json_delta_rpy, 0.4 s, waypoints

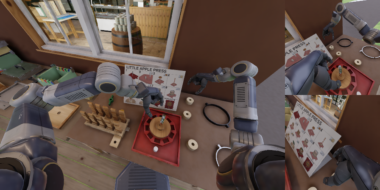R 532 -335 209, -9 32 -94, 97 25 0, 49, tips 15 3 125, 15 91 125, 6 44 75, -10 40 66, -21 39 60. L 333 -68 286, -31 -32 -89, -71 71 0, 42, tips 15 -8 124, 15 -86 126, 6 -43 74, -10 -40 66, -21 -40 59. Base. Camera 111 -4 640, 65 -1 -76, -2 -100 0

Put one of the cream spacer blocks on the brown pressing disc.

{"right": {"position": {"x": 31.9, "y": -59.9, "z": -138.2}, "rotation": {"roll": 7.8, "pitch": 1.6, "yaw": -2.8}, "grip": 0.51, "index": {"index_x": -0.2, "index_y": 0.3, "index_z": 0.4}, "middle": {"middle_x": 0.0, "middle_y": 0.1, "middle_z": 0.0}, "ring": {"ring_x": 0.0, "ring_y": 0.0, "ring_z": 0.6}, "little": {"little_x": -0.1, "little_y": 0.2, "little_z": 0.1}}, "left": {"position": {"x": 8.6, "y": 155.1, "z": 39.2}, "rotation": {"roll": 4.7, "pitch": -4.2, "yaw": -15.1}, "thumb": {"thumb_x": -0.1, "thumb_y": -0.1, "thumb_z": 0.0}, "middle": {"middle_x": 0.0, "middle_y": -0.2, "middle_z": -0.5}, "ring": {"ring_x": 0.0, "ring_y": -0.1, "ring_z": 0.3}, "little": {"little_x": -0.1, "little_y": 0.7, "little_z": 0.6}}, "base": {"forward": -0.1, "left": 0.0, "turn_left": 0.0}}
